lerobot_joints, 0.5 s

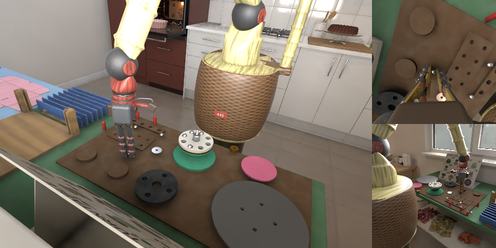R joints 20 32 36 85 1 28 45, 573 -192 34, 0 1 -100, -91 -41 0, 15. Torso joints 250. Camera 998 178 483, -78 -33 -53, -43 90 7
{"j1.pos": 19.7, "j2.pos": 31.8, "j3.pos": 35.5, "j4.pos": 84.7, "j5.pos": 1.0, "j6.pos": 27.7, "j7.pos": 45.4, "grip.pos": 11, "t1.pos": 250.4}

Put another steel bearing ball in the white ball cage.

{"j1.pos": 19.2, "j2.pos": 29.7, "j3.pos": 35.7, "j4.pos": 86.4, "j5.pos": 1.0, "j6.pos": 27.9, "j7.pos": 45.9, "grip.pos": 9, "t1.pos": 250.4}
